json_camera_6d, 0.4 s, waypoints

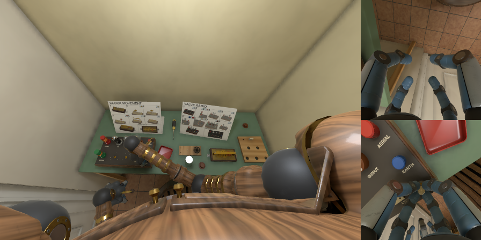R -252 276 866, 0 55 84, 9 83 -55, 13, tips 0 -15 180, 17 0 180, 0 17 180, -16 0 180. L -418 489 823, -18 43 88, 78 61 -14, 59, tips 0 40 179, 39 0 179, 0 -39 179, -39 0 179. Base. Camera 991, 0 -54 -84
{"right": {"position": [-0.252, 0.276, 0.866], "rotation": [0.996, -0.071, 0.049, 0.086, 0.833, -0.546], "gripper": 0.013, "thumb": [0.000, -0.015, 0.180], "index": [0.017, 0.000, 0.180], "middle": [0.000, 0.017, 0.180], "ring": [-0.016, 0.000, 0.180]}, "left": {"position": [-0.418, 0.489, 0.823], "rotation": [0.598, -0.664, 0.450, 0.781, 0.610, -0.136], "gripper": 0.059, "thumb": [0.000, 0.040, 0.179], "index": [0.039, 0.000, 0.179], "middle": [0.000, -0.039, 0.179], "ring": [-0.039, 0.000, 0.179]}, "base": [0.000, 0.000, 0.000]}

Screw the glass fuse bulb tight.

{"right": {"position": [-0.252, 0.277, 0.867], "rotation": [1.000, -0.020, 0.014, 0.024, 0.835, -0.549], "gripper": 0.000, "thumb": [0.000, 0.004, 0.167], "index": [-0.012, 0.000, 0.161], "middle": [0.000, -0.010, 0.161], "ring": [0.011, 0.000, 0.161]}, "left": {"position": [-0.418, 0.489, 0.823], "rotation": [0.598, -0.664, 0.449, 0.781, 0.610, -0.137], "gripper": 0.060, "thumb": [0.000, 0.040, 0.179], "index": [0.040, 0.000, 0.179], "middle": [0.000, -0.040, 0.179], "ring": [-0.040, 0.000, 0.179]}, "base": [0.000, 0.000, 0.000]}
